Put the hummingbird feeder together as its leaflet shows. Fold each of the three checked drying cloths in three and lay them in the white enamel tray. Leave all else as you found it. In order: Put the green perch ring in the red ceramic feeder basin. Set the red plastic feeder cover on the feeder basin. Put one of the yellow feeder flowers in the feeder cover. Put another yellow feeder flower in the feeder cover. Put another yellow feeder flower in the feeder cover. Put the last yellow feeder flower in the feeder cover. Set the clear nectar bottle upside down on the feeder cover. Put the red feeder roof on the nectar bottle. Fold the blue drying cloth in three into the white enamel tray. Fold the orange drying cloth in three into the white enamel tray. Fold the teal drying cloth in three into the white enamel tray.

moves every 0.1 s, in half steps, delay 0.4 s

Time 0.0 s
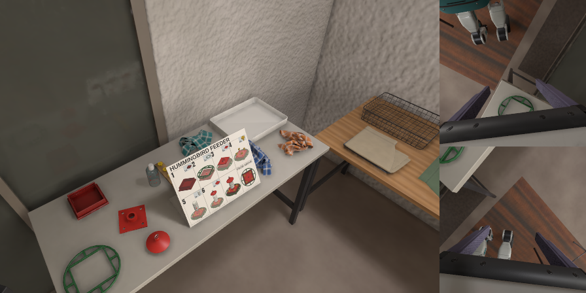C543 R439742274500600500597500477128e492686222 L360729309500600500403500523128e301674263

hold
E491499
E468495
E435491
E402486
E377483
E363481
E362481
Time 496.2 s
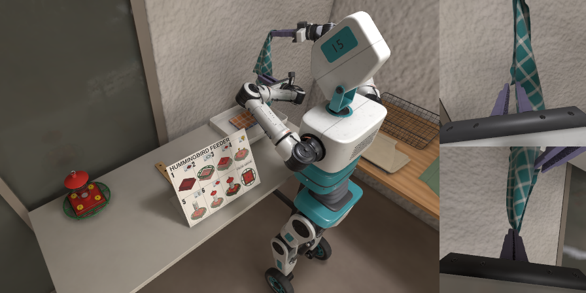C543 R566633591421524556443500418002e677656580 L556685582448509585585500553019e531654488

L497500500
hold
hold
hold
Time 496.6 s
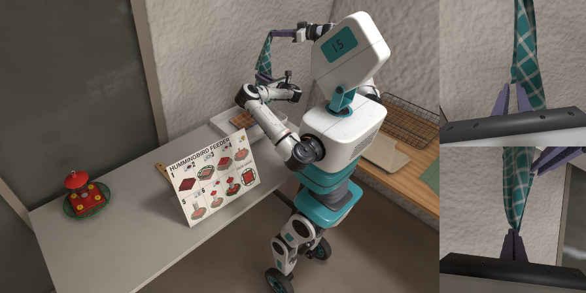C543 R566633591421524556443500418002e677656580 L553686585448509585585500552019e530655487

hold
hold
hold
hold
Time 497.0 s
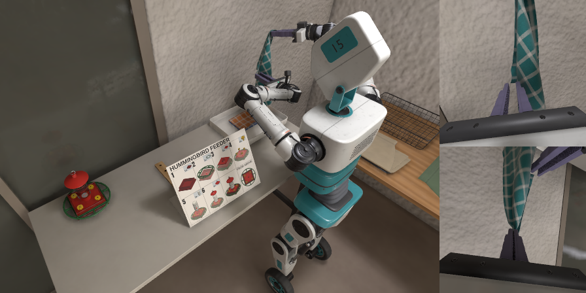C543 R566633591421524556443500418002e677656580 L553686585448509585585500552019e530655487

hold
hold
hold
hold
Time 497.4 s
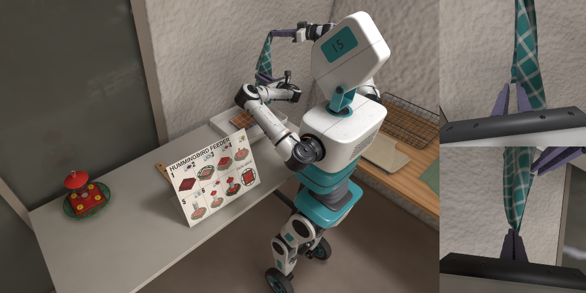C543 R566633591421524556443500418002e677656580 L553686585448509585585500552019e530655487

hold
hold
hold
hold
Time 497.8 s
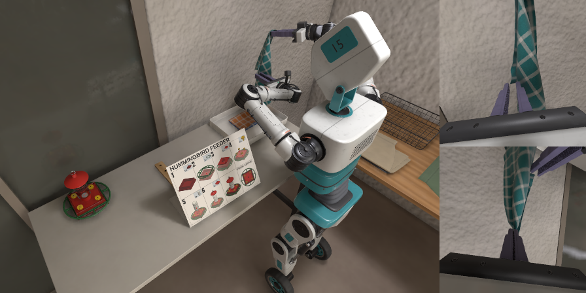C543 R566633591421524556443500418002e677656580 L553686585448509585585500552019e530655487

hold
hold
hold
hold
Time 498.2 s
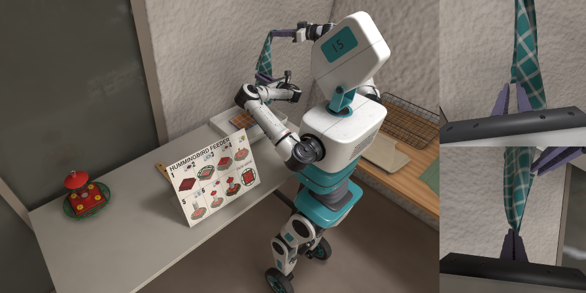C543 R566633591421524556443500418002e677656580 L553686585448509585585500552019e530655487

hold
hold
hold
hold
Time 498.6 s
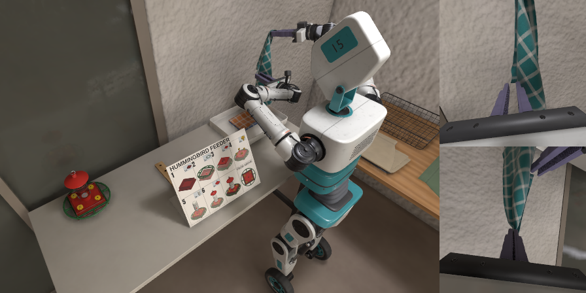C543 R566633591421524556443500418002e677656580 L553686585448509585585500552019e530655487

hold
hold
hold
hold
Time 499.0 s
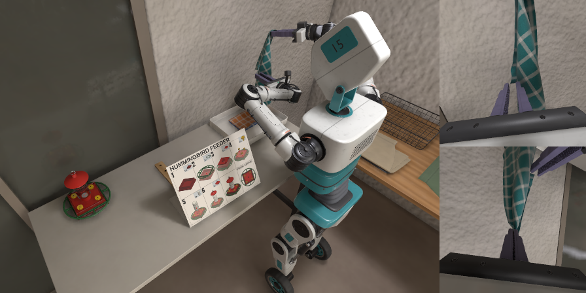C543 R566633591421524556443500418002e677656580 L553686585448509585585500552019e530655487

hold
hold
hold
hold
hold
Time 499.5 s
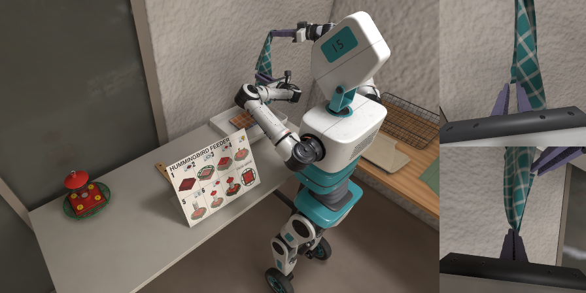C543 R566633591421524556443500418002e677656580 L553686585448509585585500552019e530655487

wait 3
L501500498
L503498497
L505498494
L505500494
L504500493
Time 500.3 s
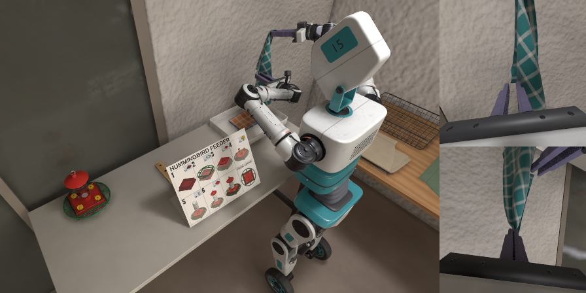C543 R566633591421524556443500418002e677656580 L553686585448509585585500552019e530655487

L505498491
L505498491
L506500490
L506500490
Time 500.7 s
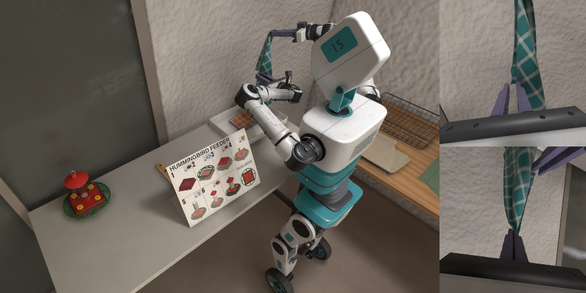C543 R566633591421524556443500418002e677656580 L554686584448509585585500552019e530655487

L505498491
L506498492
L508498491
L506500490
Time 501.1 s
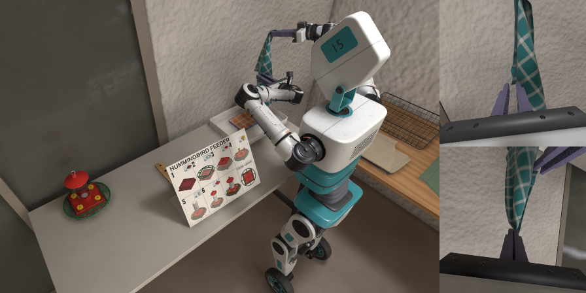C543 R566633591421524556443500418002e677656580 L555685582448509585585500552019e530654487

L505500491
L505498491
L508498491
L506498490
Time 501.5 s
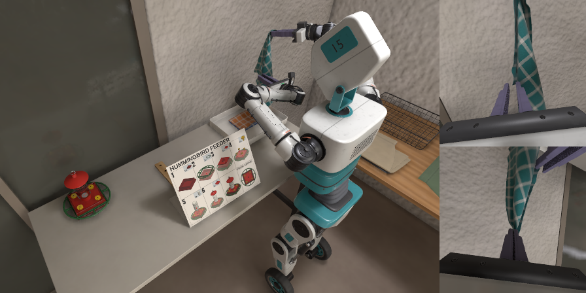C543 R566633591421524556443500418002e677656580 L556685580448509585585500552019e530654487

L506500490
L506500490
L508500491
L508498488
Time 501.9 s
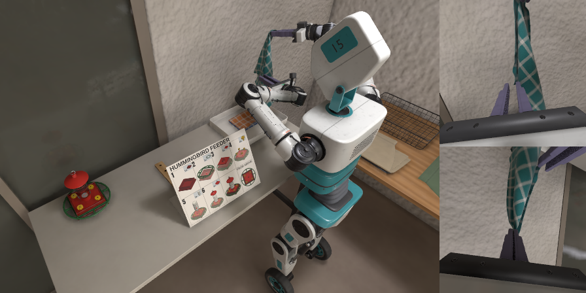C543 R566633591421524556443500418002e677656580 L558685578448509585585500552019e530653487

L508498488
L504500493500504500500e498488493
L500500497500508500500e488492487
L496500499500512500500e474496478
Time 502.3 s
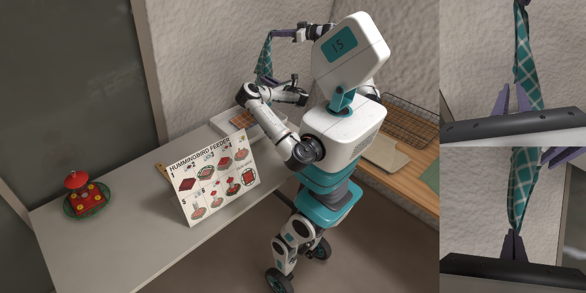C543 R566633591421524556443500418002e677656580 L559685576448509585585500552019e531653487

L496500502500518500500
L496498502502520501500
L496498502503520500500
L496500502500520500500
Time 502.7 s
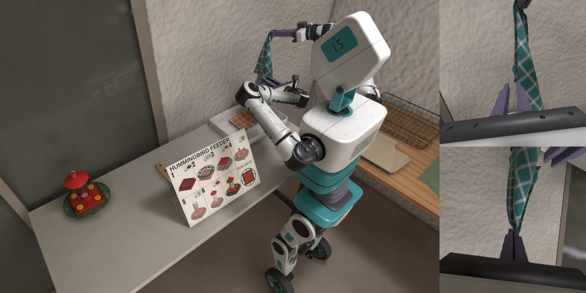C543 R566633591420524556443500418002e677656580 L560684574450509586587500550019e530652486

L496500499500520500500
L496498499502520501500
L496500499500520500500
L497500500500520500500
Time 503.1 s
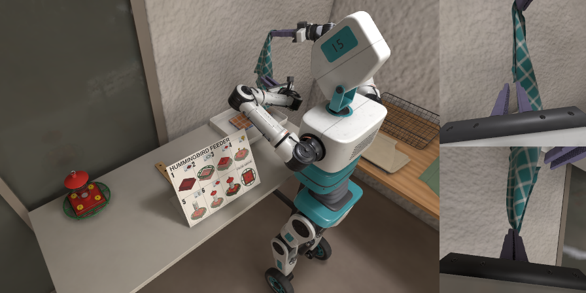C543 R566633591420524556443500418002e678656580 L559684574463508592593500537019e522652479

L497498500501520498500
L496500499501520498500
L496500499500520500500
L496500499502520501500
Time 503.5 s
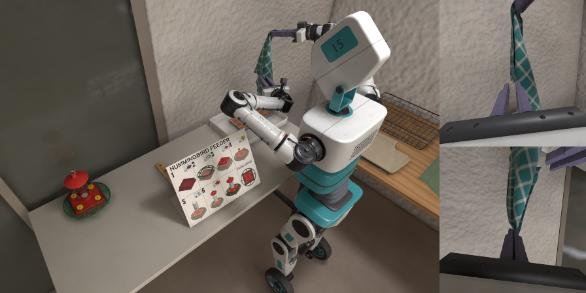C543 R566633591420524556443500418002e678656580 L558684574477508597597500523019e515652470

L496498499502520501500
L496498499500520500500
L496500499500520500500
L496500499500520500500
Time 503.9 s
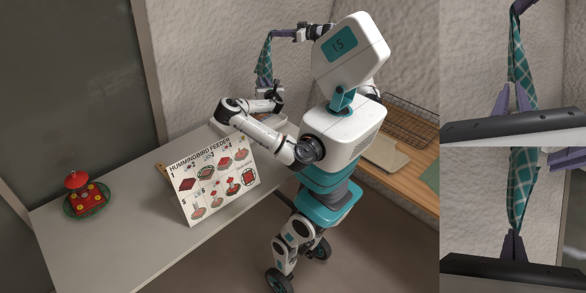C543 R566633591420524556443500418002e678656580 L558684574492507599600499508019e509654461

L496500499501520498500
L497498497503520500500
L495498496502518501500
L497500497500514500500
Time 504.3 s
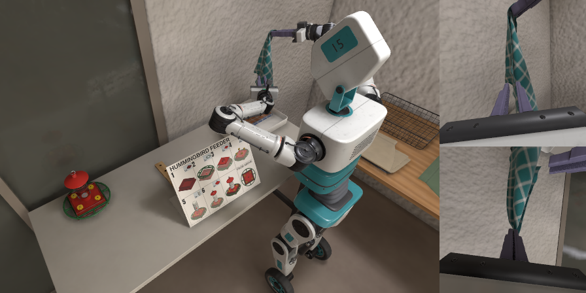C543 R566633591420524556443500418002e677656580 L557684574507506600600500493019e504658453

L498500499500510500500
L498500499500506500500
L498500499
hold
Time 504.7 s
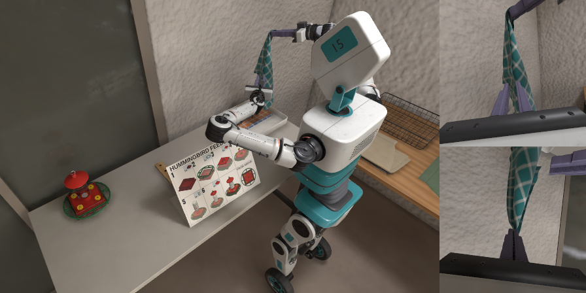C543 R566633591420524556443500418002e677656580 L556684573521505598598500479019e501663446

hold
hold
L500498506
L501498514
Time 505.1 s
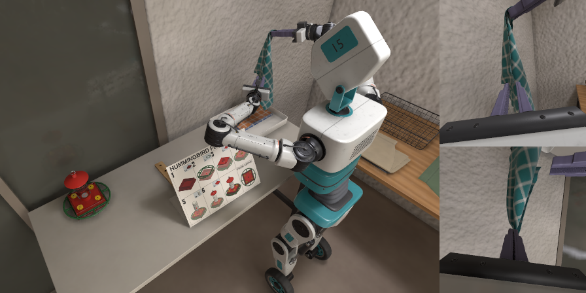C543 R566633591421524556443500418002e677656580 L555684573526506596597500474019e500665444

L502498520
L503498521
L503498521
L503500521
L503500521
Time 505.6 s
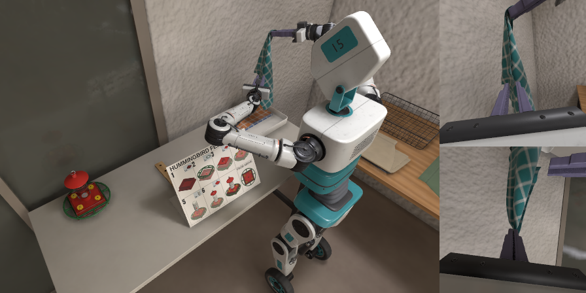C543 R566633591421524556443500418002e677656580 L556683575526506596597500474019e500665446

L504500519
L504502514
L504502511
L501500508
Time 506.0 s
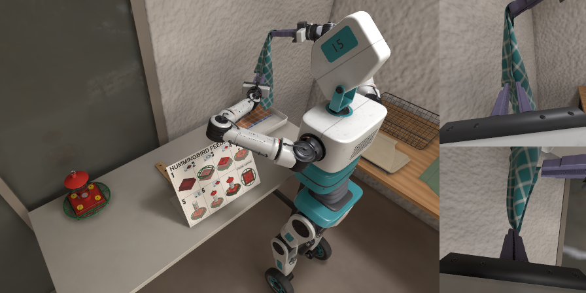C543 R566633591421524556443500418002e677656580 L556683580526506596597500474019e502665450

L500500506
hold
hold
hold
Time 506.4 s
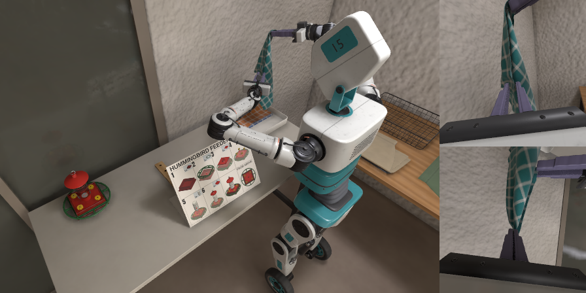C543 R566633591421524556443500418002e677656580 L557683583526505596597500474019e503665453

hold
hold
hold
hold
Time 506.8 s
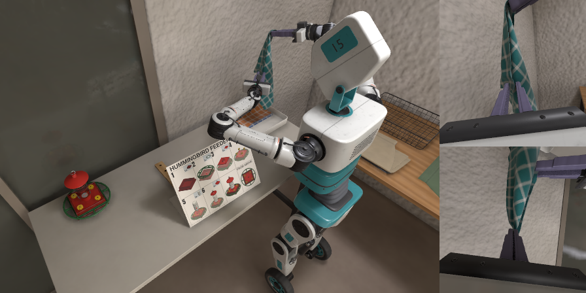C543 R566633591421524556443500418002e677656580 L557683583526505596597500474019e503665454

hold
hold
hold
hold
hold
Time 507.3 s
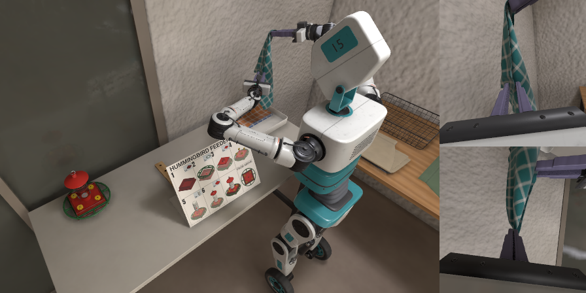C543 R566633591421524556443500418002e677656580 L557683583526506596597500474019e503665454

L502500501500500500481
L502500504
L503500503
L503500503
L503500500
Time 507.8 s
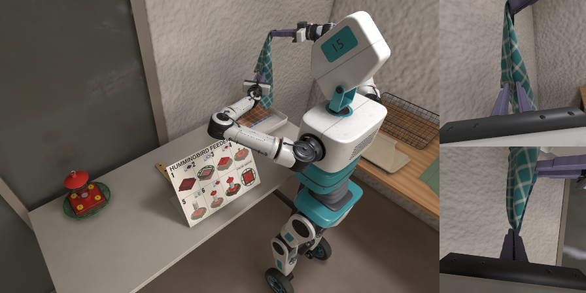C543 R566633591421524556443500418002e677656580 L557683583526505596597500474019e503665454

L503500500
hold
L503500500
hold
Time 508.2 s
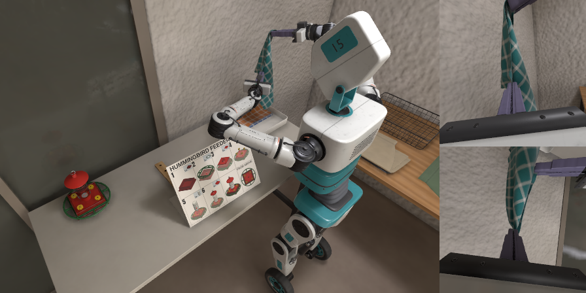C543 R566633591421524556443500418002e677656580 L558683584526506596597500474002e503665455

hold
hold
hold
hold
hold
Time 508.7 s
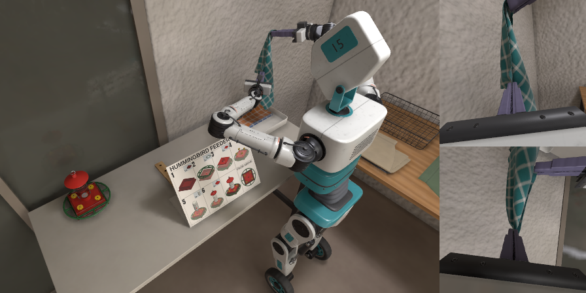C543 R566633591421524556443500418002e677656580 L558683584526506596597500474002e503665455

hold
R502500501501498498500 L498500496499500502500
R502502501503498497500 L495498493499500504500
R502502504504496495500 L493494489496500507500
R502504504505494494500 L490492487494500510500
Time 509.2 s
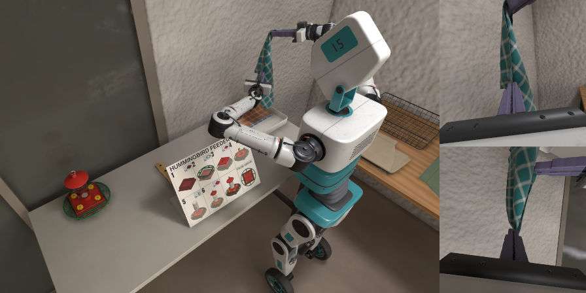C543 R566633591421524556443500418002e677656580 L558683584526506596597500474002e503665455

R503504505506492492500 L489492485492500512500
R505502507509490492500 L487490484491500513500
R505504507511490491500 L486490483490500515500
R505504507511490491500 L486490483490500515500
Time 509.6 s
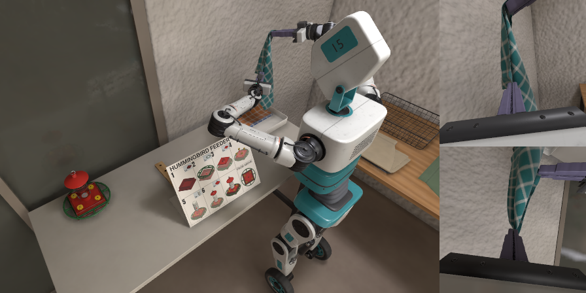C543 R566633591420525554445503417002e678657580 L557682582526508596596503474002e503662454

R506506508509490489500 L486488488490500515500
R507506511509490489500 L487486494490500515500
R508506512511488491500 L485486496490500518500
R508506512512488489500 L487486494490500518500
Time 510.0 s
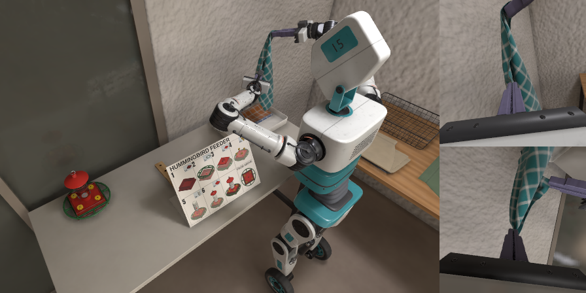C543 R567634593418527550452513413002e681658580 L554680578525517595596512473002e506650449

R508504512512488489500 L487486494489498517500
R507506511511490491500 L487486494489498517500
R507506511509490489500 L487486494490500518500
R508506512509488489500 L484486494491500516500
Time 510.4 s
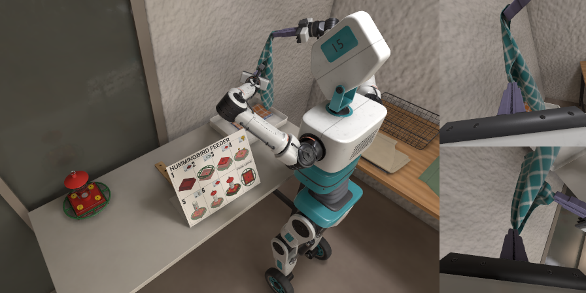C543 R569636595416530545460523411002e684660580 L551678577522527594594521472002e512637446

R508506512511488491500 L484486494490500515500
R508506512511490491500e511498496 L488486495489500517500
R508508512512488489500 L488486498490498518500
R508512512512488489500 L487486500490498518500
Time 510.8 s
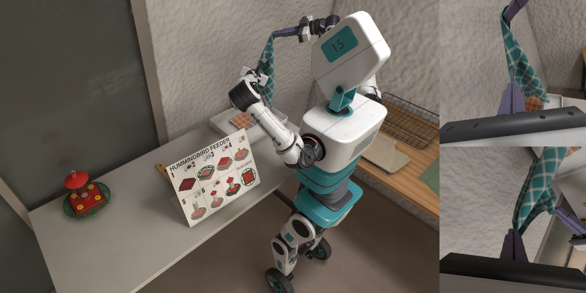C543 R570637597415534540470532410002e685661580 L548674575518536591590531470002e522625444

R507518514509490489500 L489488501490500518500
R506516515509490489500 L489488504490500518500
R506516515510488488500 L490488505491498516500
R508516515512488489500 L492486504490498515500e538484511
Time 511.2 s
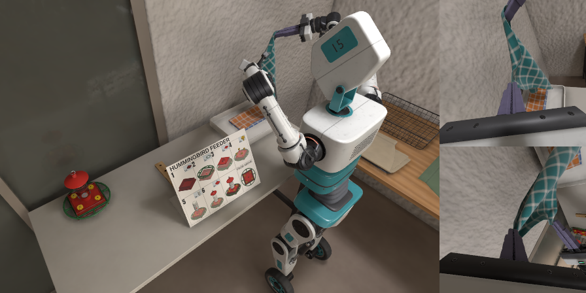C543 R572638600414537536481542411002e688661579 L545671574512545589586539468002e533617444

R507516514511490491500 L490488502489500517500e528490510
R506516515509490489500 L489488504490500518500e525494511
R506516515510488488500 L489488504491500516500e524494512
R507516514511488491500 L490486505491500516500e521494512
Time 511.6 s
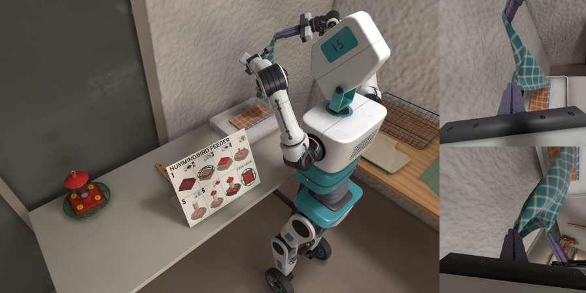C543 R573642603415542532492550414002e688662579 L543669575506552585581547465002e543612446

R507516514511490491500 L490486505490500518500e521496512
R506516515509490489500 L492488504490500518500e522498514
R504518514510488488500 L492488504491500516500e517498514
R505520512512488489500 L490490505490500515500e513500516
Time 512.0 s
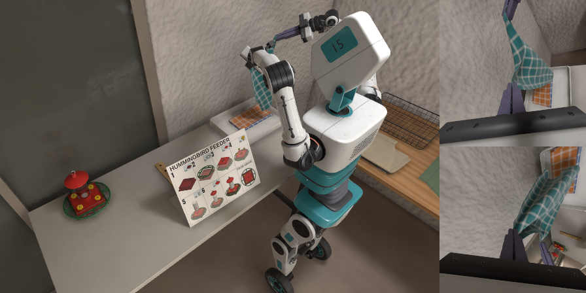C543 R575646607416546528504556418002e688663580 L541666576499559581575554461002e549610448

R504520511511490491500 L490492505490500515500e509504518
R502520513509490489500 L492494506490500518500e507504519
R501522511510488488500 L492494506490498518500e506504521
R502522510512488489500 L492494506491498516500e503506521
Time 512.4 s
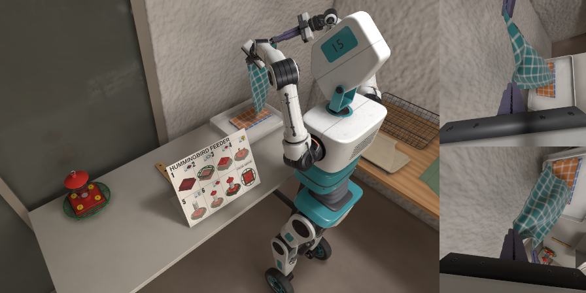C543 R576649609417551524515562423002e687664580 L539663577492564576568560457002e553609451

R501522508511488491500 L494494508491500516500e503508521
R501520508509490489500 L494494508491500516500e502508523
R501522511510490488500 L491494508490500515500e502508523
R501520511512490489500 L491494508489500517500e502510523
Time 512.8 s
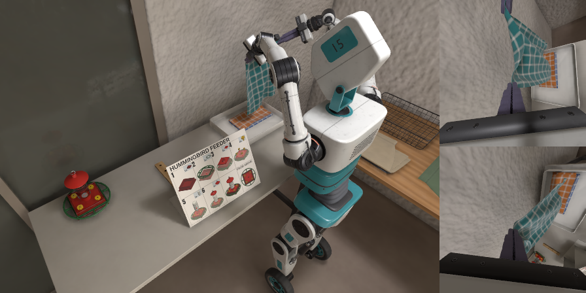C543 R577654612420556522527566430002e686664580 L537662578483568571560564453002e554610455

R501518508509490492500 L493494505491500516500e503508521
R502516507506492492500 L495496506494500513500e504506517
R502512504505494494500 L496496505495500509500e501506514
R500508503504496495500 L496498502495500506500
